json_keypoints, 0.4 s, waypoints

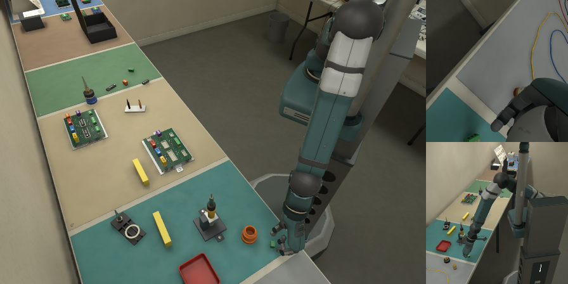R -40 523 50, 43 5 -90, -72 61 -31, 17, tips 15 24 124, 15 70 126, 6 44 74. Base. Camera -47 902 849, 35 -57 -75, -85 -53 1
{"arm": {"points": [-91.7, 517.3, 157.9, -26.1, 511.8, 55.8, -53.2, 534.8, 44.0], "thumb": [15.1, 24.1, 124.4], "index": [15.0, 69.6, 125.6], "middle": [6.2, 43.6, 73.8]}, "base": [0.0, 0.0, 0.000]}

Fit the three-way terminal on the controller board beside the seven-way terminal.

{"arm": {"points": [-115.9, 509.6, 149.8, -32.9, 524.7, 62.3, -64.0, 529.1, 41.7], "thumb": [15.2, 23.2, 124.5], "index": [14.8, 69.1, 125.6], "middle": [6.1, 43.0, 74.6]}}
